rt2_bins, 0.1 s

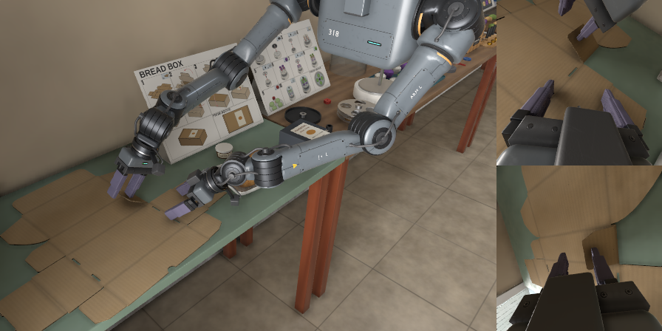R 754 -229 860, 51 -19 -84, -86 -11 -49, 47. L 648 -136 821, 46 -64 -61, -81 -59 1, 93. Camera 1133 603 1520, -59 -58 -56, -70 71 1

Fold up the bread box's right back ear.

0 131 128 123 126 128 127 129 128 128 128 128 128 128 0
